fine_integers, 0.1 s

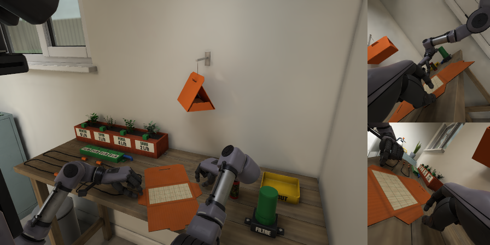R 678 -66 28, 13 40 -91, 28 86 42, 3, tips 15 34 124, 22 59 125, 5 44 74, -11 40 66, -27 37 59. L 503 109 26, 32 -52 -79, -43 66 -61, 4, tips 15 -33 125, 22 -59 125, 5 -44 75, -11 -40 66, -27 -37 59. Base. Camera 34 -374 549, 80 48 -36, 51 -86 -2
67788,-6649,2785,4721,29643,6565,252,1501,3394,12414,2153,5925,12516,500,4369,7393,-1131,4010,6576,-2694,3710,5930,50277,10873,2602,-7898,27083,-9325,390,1463,-3264,12470,2152,-5918,12519,500,-4390,7470,-1132,-4024,6611,-2694,-3711,5930,0,0,0

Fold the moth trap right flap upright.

67804,-6678,2787,4722,29647,6554,246,1486,3367,12421,2168,5922,12502,500,4367,7372,-1127,4058,6565,-2714,3705,5938,50920,9997,3025,-7895,27079,-9346,394,1485,-3304,12445,2118,-5923,12502,500,-4390,7480,-1133,-4027,6648,-2714,-3706,5938,0,0,0
